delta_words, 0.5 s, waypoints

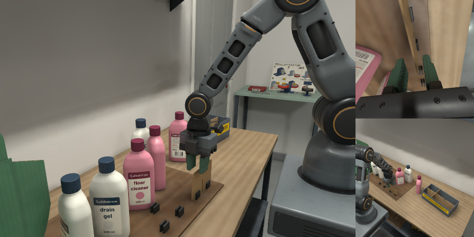R 59 343 670, 0 100 -1, 84 0 -54, 30. Base. Camera 456, 0 28 96, 100 0 0

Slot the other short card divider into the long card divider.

R down 30 tipaway 0 close 30 B500500500
